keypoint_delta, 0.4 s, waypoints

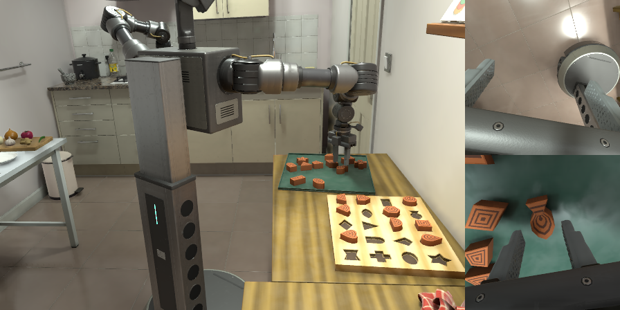R 425 593 1530, 0 100 0, 57 0 -82, 46. L -352 337 2019, 0 100 0, 76 0 -65, 110. Base. Camera 1433, -2 34 94, 100 5 0

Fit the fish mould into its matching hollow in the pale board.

R500528499 L500500500 B500500500
